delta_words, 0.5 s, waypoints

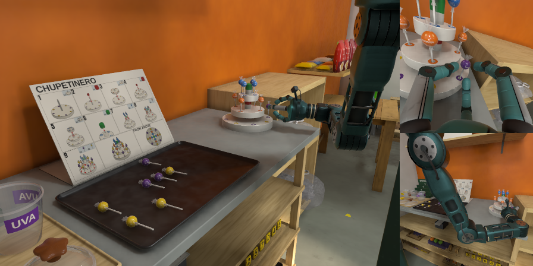R 323 338 1303, -60 11 79, 79 23 57, 34, tips 0 -25 153, 22 12 153, -22 13 152. Base. Camera 1237, 0 33 94, 100 1 0

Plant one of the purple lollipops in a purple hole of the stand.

R left 2 up 25 near 4 tipnear 34 cw 20 tipright 4 open 1t500499500i500500500m500500500 B500500500
